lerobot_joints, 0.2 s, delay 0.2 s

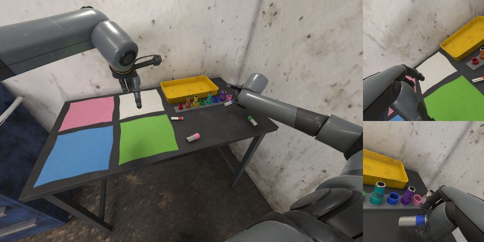R joints 9 82 -17 101 39 -56 76, 604 -537 877, 22 1 -97, 73 -66 16, 7, tips 15 29 123, 25 60 124, 6 45 64, -14 43 56. L joints 103 41 -77 80 -105 78 -116, 605 -49 1024, 0 0 -100, -100 0 0, 71, tips 17 13 122, 29 -105 124, 6 -44 75, -13 -40 67. Torso joints 550. Base. Camera 127 -32 1311, 68 -28 -68, -38 -92 0
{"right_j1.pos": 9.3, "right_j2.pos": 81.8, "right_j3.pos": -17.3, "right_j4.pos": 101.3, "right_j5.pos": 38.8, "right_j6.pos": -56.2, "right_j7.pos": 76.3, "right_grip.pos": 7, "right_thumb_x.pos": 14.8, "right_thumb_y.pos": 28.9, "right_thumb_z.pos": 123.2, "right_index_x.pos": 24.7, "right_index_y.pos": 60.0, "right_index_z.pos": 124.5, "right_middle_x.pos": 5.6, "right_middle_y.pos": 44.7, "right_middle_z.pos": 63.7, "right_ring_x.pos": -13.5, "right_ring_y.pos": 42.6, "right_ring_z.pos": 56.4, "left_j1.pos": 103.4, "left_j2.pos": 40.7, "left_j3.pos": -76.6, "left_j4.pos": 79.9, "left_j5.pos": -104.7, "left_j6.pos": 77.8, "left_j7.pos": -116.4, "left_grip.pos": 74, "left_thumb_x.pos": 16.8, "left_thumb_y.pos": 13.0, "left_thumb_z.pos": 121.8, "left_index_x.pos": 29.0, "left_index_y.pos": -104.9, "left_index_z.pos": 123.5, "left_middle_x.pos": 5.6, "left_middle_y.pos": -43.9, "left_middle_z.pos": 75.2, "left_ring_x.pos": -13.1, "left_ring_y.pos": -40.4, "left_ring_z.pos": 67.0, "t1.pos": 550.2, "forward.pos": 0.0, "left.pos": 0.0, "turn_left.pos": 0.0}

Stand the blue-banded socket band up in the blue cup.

{"right_j1.pos": 18.5, "right_j2.pos": 79.9, "right_j3.pos": -26.5, "right_j4.pos": 101.4, "right_j5.pos": 28.9, "right_j6.pos": -63.4, "right_j7.pos": 70.1, "right_grip.pos": 0, "right_thumb_x.pos": 21.0, "right_thumb_y.pos": 48.9, "right_thumb_z.pos": 116.7, "right_index_x.pos": 22.7, "right_index_y.pos": 41.8, "right_index_z.pos": 117.1, "right_middle_x.pos": 5.6, "right_middle_y.pos": 44.2, "right_middle_z.pos": 64.4, "right_ring_x.pos": -13.3, "right_ring_y.pos": 41.8, "right_ring_z.pos": 57.1, "left_j1.pos": 103.3, "left_j2.pos": 40.7, "left_j3.pos": -76.6, "left_j4.pos": 80.0, "left_j5.pos": -104.7, "left_j6.pos": 77.8, "left_j7.pos": -116.4, "left_grip.pos": 74, "left_thumb_x.pos": 16.8, "left_thumb_y.pos": 12.6, "left_thumb_z.pos": 122.0, "left_index_x.pos": 29.1, "left_index_y.pos": -105.0, "left_index_z.pos": 123.5, "left_middle_x.pos": 5.6, "left_middle_y.pos": -44.3, "left_middle_z.pos": 75.4, "left_ring_x.pos": -12.9, "left_ring_y.pos": -39.6, "left_ring_z.pos": 67.1, "t1.pos": 550.2, "forward.pos": 0.0, "left.pos": 0.0, "turn_left.pos": 0.0}
